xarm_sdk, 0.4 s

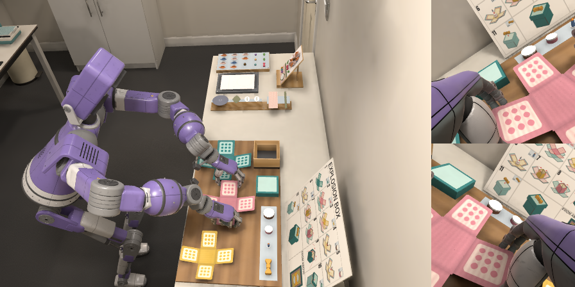R 587 -309 44, 1 5 -100, 99 -15 0, 62, tips 15 8 125, 24 86 126, 6 83 126, -10 40 62. L 612 -129 45, -1 -6 -100, -99 15 0, 63, tips 15 -9 124, 24 -87 125, 6 -86 125, -10 -41 63. Base. Camera 635 -1116 1269, -4 71 -71, 99 -4 -10
right.set_servo_cartesian([586.6, -309.1, 44.4, -179.9, -3.1, 81.6])
right.set_gripper_position(545)
right.move_thumb(15.1, 8.2, 124.5)
right.move_index(23.7, 86.0, 125.5)
right.move_middle(6.0, 83.3, 125.6)
right.move_ring(-10.2, 40.4, 62.2)
left.set_servo_cartesian([612.3, -128.9, 45.1, -179.8, -3.5, -98.6])
left.set_gripper_position(558)
left.move_thumb(15.3, -8.6, 124.3)
left.move_index(23.8, -86.8, 125.2)
left.move_middle(6.4, -86.3, 125.0)
left.move_ring(-9.8, -40.7, 63.4)
base.move(0.0, 0.0, 0.0)

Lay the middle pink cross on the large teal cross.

right.set_servo_cartesian([586.6, -232.5, 63.7, -179.8, -3.0, 81.6])
right.set_gripper_position(406)
right.move_thumb(15.1, 12.1, 124.5)
right.move_index(23.7, 82.3, 125.6)
right.move_middle(6.0, 81.3, 124.6)
right.move_ring(-10.2, 41.3, 61.2)
left.set_servo_cartesian([613.1, -52.4, 64.4, -179.9, -3.5, -98.6])
left.set_gripper_position(415)
left.move_thumb(15.3, -12.3, 124.3)
left.move_index(23.8, -82.8, 125.2)
left.move_middle(6.4, -84.7, 125.0)
left.move_ring(-9.8, -40.8, 61.3)
